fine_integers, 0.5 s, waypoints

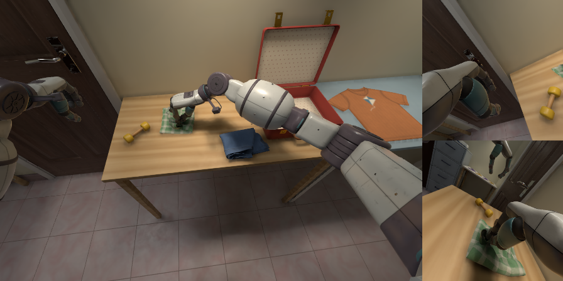R 743 79 36, 4 30 -95, 16 94 31, 0, tips 17 52 153, 30 59 154, 4 58 153. L 686 405 185, 20 4 -98, -96 -18 -21, 41, tips 22 -27 153, 29 -88 155, 6 -88 155. Base. Head -6 54. Camera 210 -8 599, 59 -6 -81, -10 -99 0
74271,7929,3622,2591,30756,4820,0,1738,5188,15265,3043,5886,15371,394,5812,15320,68563,40464,18475,-22878,19031,-1962,4061,2161,-2716,15340,2948,-8826,15488,556,-8808,15497,0,0,0,-1043,9418

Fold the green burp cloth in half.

74272,7928,3601,2590,30756,4816,2554,2141,3302,15333,3017,8097,15482,510,8098,15458,68545,40453,18453,-22879,19030,-1960,4102,2158,-2728,15340,2979,-8883,15472,552,-8815,15493,4,11,0,-1049,9418
